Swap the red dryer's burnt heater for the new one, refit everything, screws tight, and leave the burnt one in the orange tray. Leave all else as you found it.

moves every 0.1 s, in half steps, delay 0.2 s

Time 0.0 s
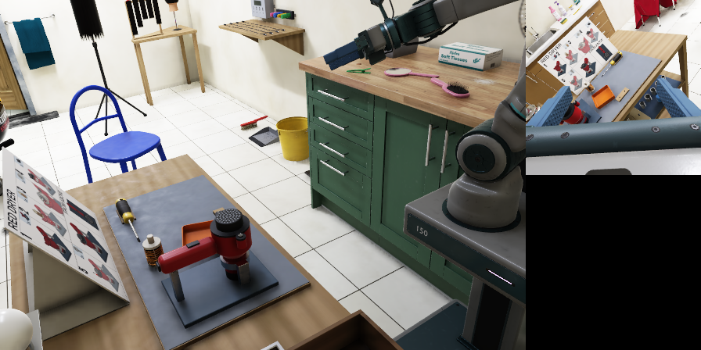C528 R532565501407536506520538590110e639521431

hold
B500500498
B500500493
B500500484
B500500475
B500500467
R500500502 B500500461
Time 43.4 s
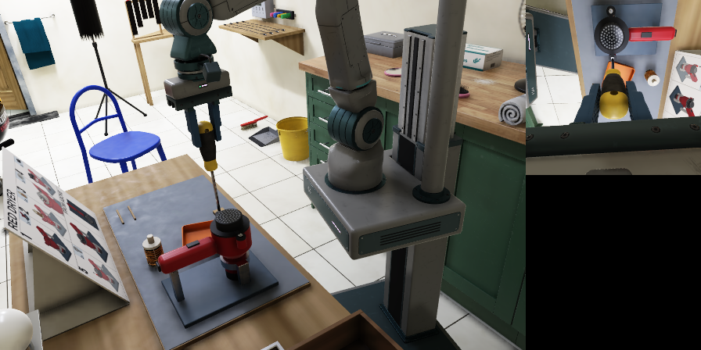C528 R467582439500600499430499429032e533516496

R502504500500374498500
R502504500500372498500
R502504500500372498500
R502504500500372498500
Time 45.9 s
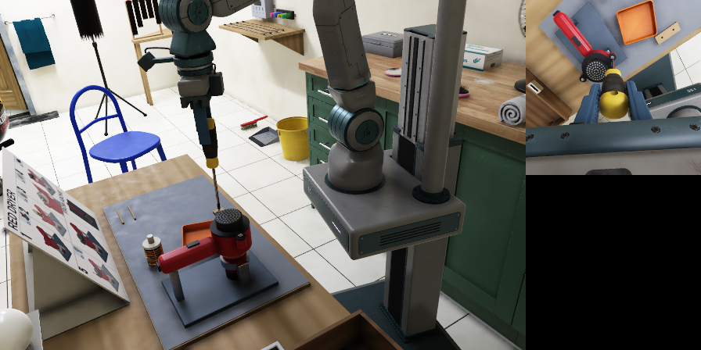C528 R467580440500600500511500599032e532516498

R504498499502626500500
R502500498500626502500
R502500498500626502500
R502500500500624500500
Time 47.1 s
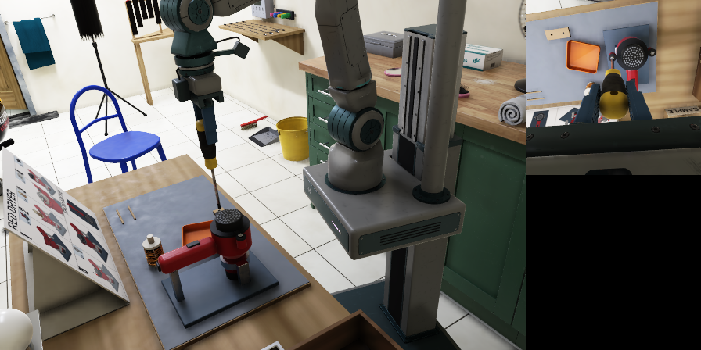C528 R467580439501600500535500406032e533516496

R498500500500624502500
R496500501500624500500
R498498502500626500500
R498498502500626502500
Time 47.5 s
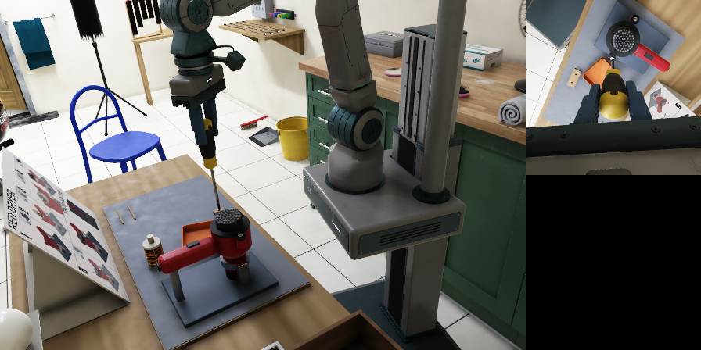C528 R467580438500600499448499414032e533516496

R498498502500626502500
R498502502500618502500
R498510502500576500500
R500516500500522500500
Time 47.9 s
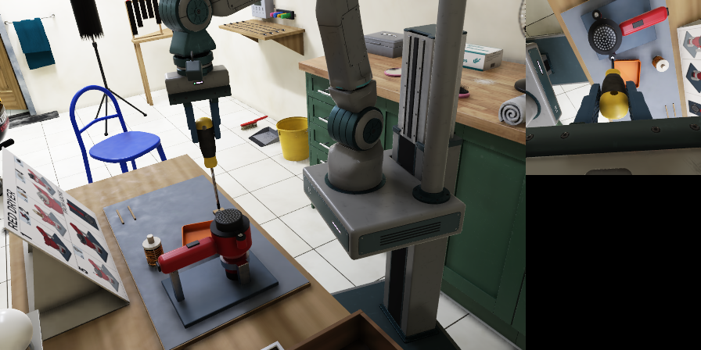C528 R467580439499600500401499487032e534516495

R502512500500456500500
R502506500500404500500
R500506498500378498500
R500504498500372498500
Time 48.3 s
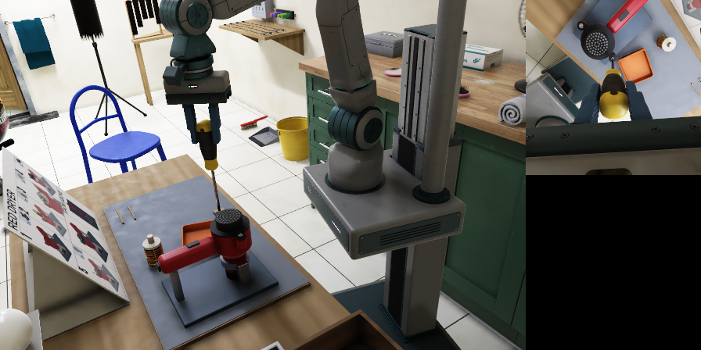C528 R466582439499600500400499508032e534516495

R502504498500372500500
R504504501500372500500
R502504500500374500500
R502504500500374498500
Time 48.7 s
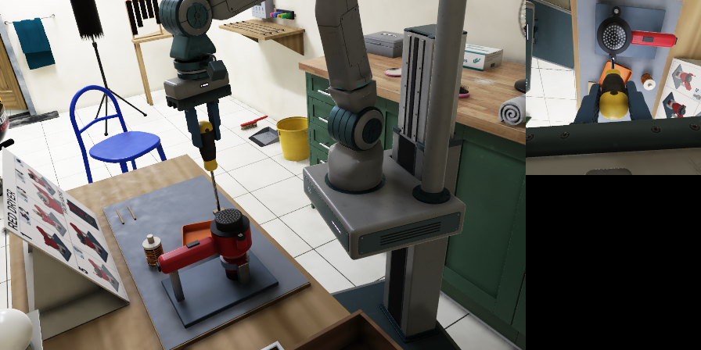C528 R467582438500600499430499429032e533516496

R502504500500372498500
R502504500500372498500
R502504502500372498500
R502504502500372498500
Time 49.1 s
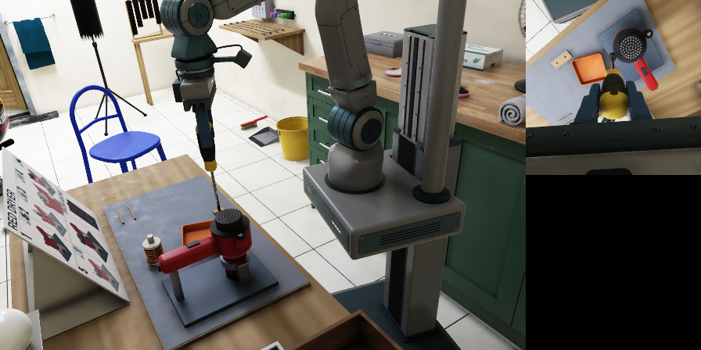C528 R467582439500600500512500401032e533516496

R502504502500372498500
R502504502500372498500
R500504502500372498500
R500504502500372498500
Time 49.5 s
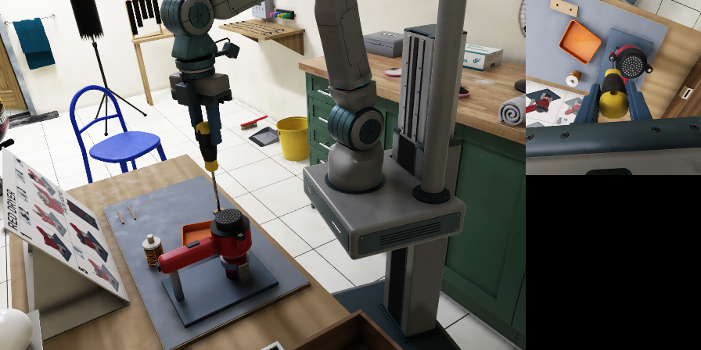C528 R467582439500600500585500448032e533516497

R500504502500374498500
R498504502500374498500
R498504502500372498500
R498504502500372498500
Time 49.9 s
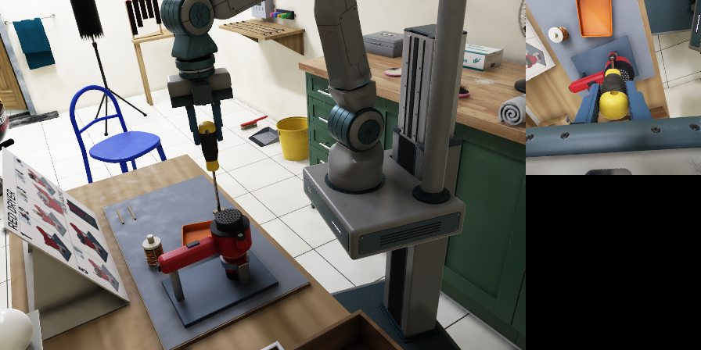C528 R467582439500600500594500534032e533516497

R498504500500372498500
R498504500502380498500
R498504500502422498500
R500504500500468500500
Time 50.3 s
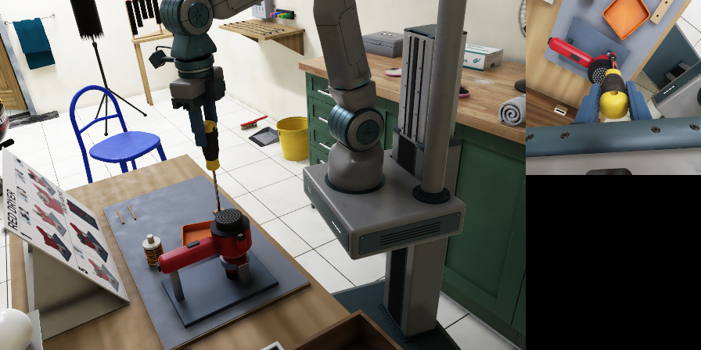C528 R467582440500600500532500595032e532516498

hold
hold
R500496500
R500488502500508500500
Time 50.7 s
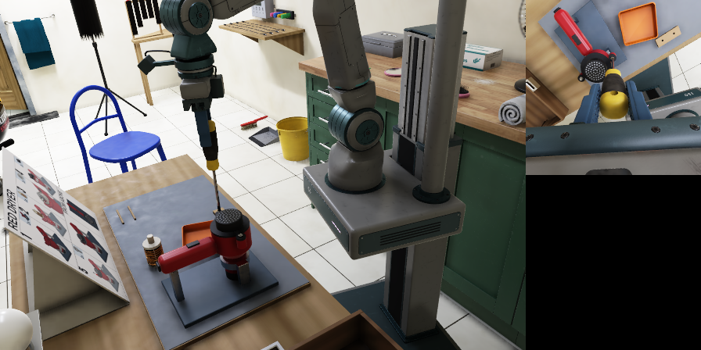C528 R467582439499600500498500600032e532516498

R502488502500550500500
R502494502500596500500
R502498500500620500500
R502500500500624500500
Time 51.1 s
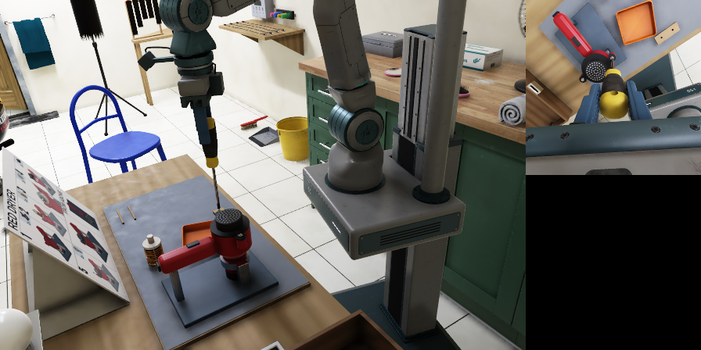C528 R467580440499600501512500599032e532516498

R504498499500624500500
R504500499500624500500
R502500498500626500500
R502500498500626502500
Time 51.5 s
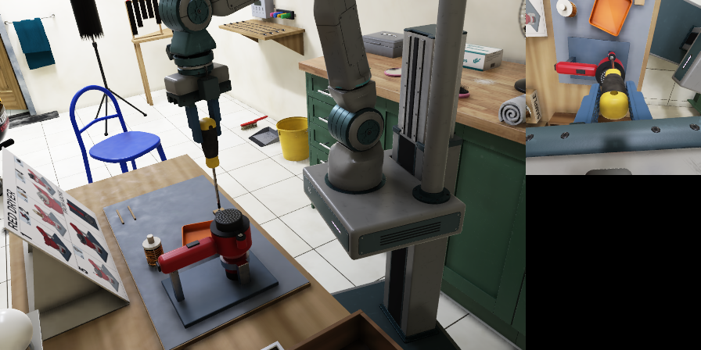C528 R467580440501600500589499545032e533516497

R500498498500626502500
R502498498500626500500
R500500498500626500500
R499500496500626500500
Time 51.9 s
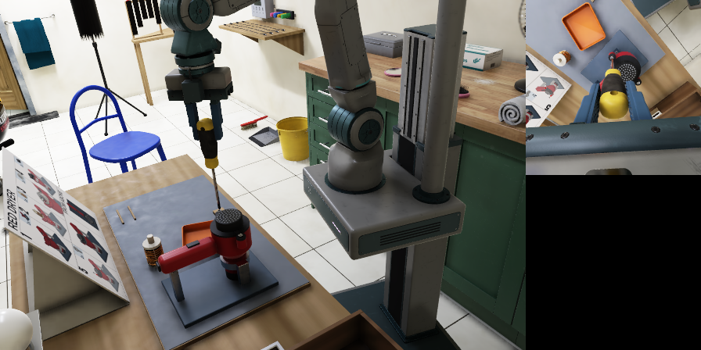C528 R468580439500600500595500469032e533516497

R499500496500624500500
R498500498500624502500
R498500500500626502500
R498498500500626502500
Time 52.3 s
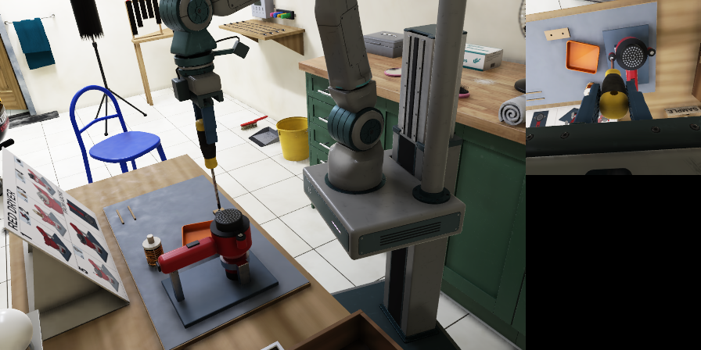C528 R468580438501600500535499406032e533516496

R498498500500626500500
R496500499500626502500
R496500499500626502500
R498500502500624502500
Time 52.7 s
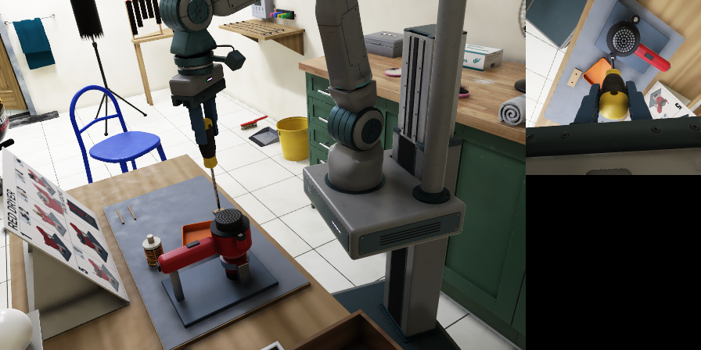C528 R467580438500600500448500414032e533516496

R498498502500626502500
R498500502500618502500
R498508502500576500500
R500516502500522500500
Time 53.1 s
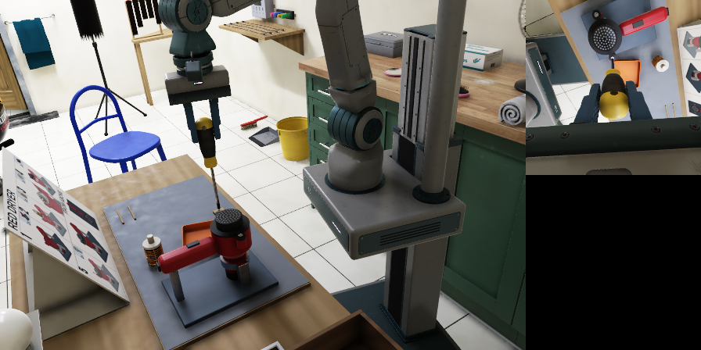C528 R466580438499600500401499487032e534516495

R500512500500456500500
R502506498500404500500
R502506498500378498500
R502504498500374498500
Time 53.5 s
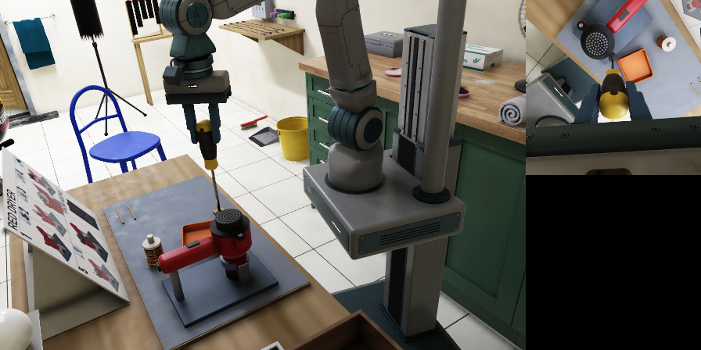C528 R466582438499600500400499499032e533516495

R502504500500372498500
R504504501500372498500
R504504501500372498500
R504504501500374498500
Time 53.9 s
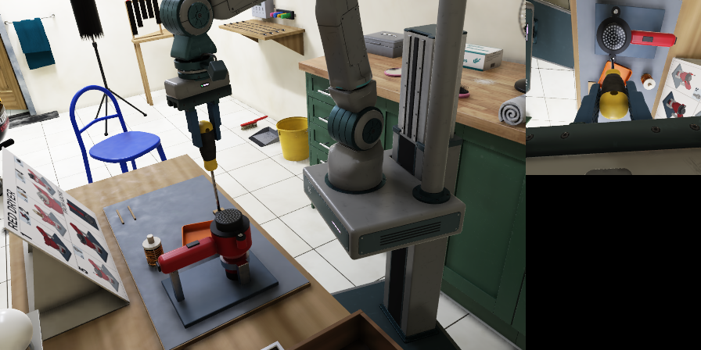C528 R467582438500600500438499421032e533516496

R502504502500374498500
R502504502500372498500
R502504502500372498500
R502504502500372498500
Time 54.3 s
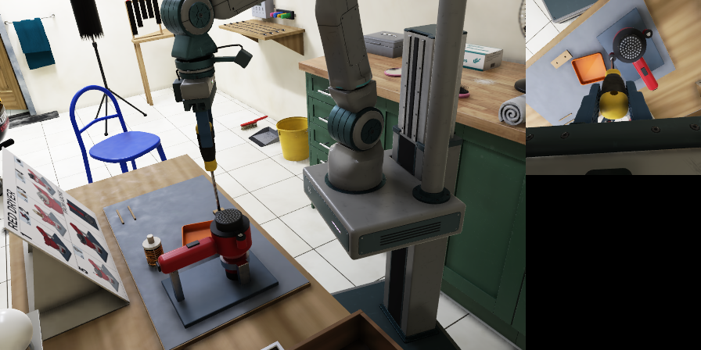C528 R467582438500600500512500401032e533516496

R501504504500372498500
R501504504500372498500
R499504504500374498500
R500504502500374498500
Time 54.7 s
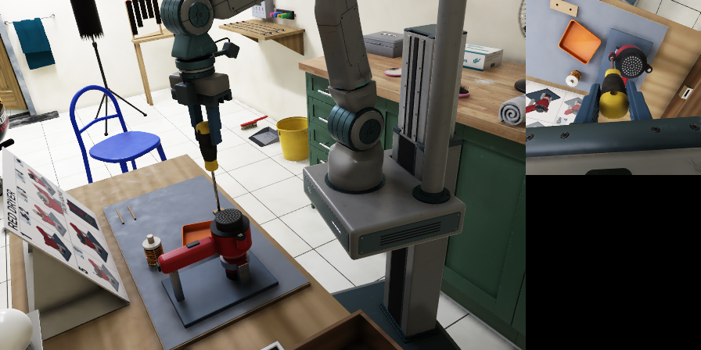C528 R468582439500600500591500458032e533516497

R498504502502372498500
R498504502502372498500
R498504502500372498500
R498504502500372498500
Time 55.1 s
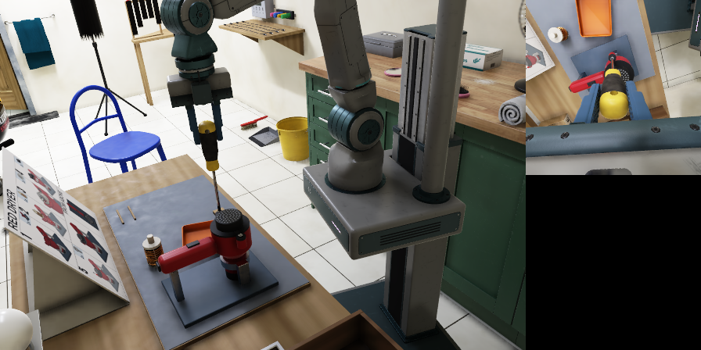C528 R467582440500600500594500534032e533516497

R498504500500374498500
R498504500500376500500
R498504500500388498500
R498504500500406500500
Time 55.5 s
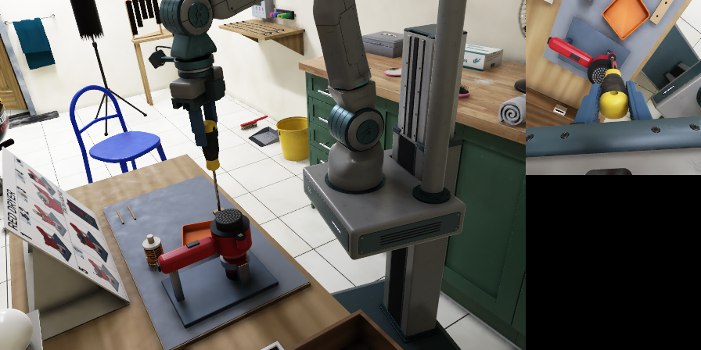C528 R467582440500600501532499595032e532516498

R498504500500444500500
R500504500500478500500
hold
hold
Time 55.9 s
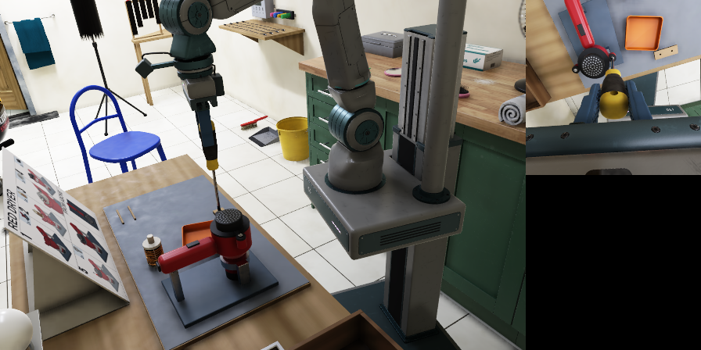C528 R466582439499600500468500595032e531516498

R500480500
R500460500500506500500
R502458498500546500500
R504476499500588500500
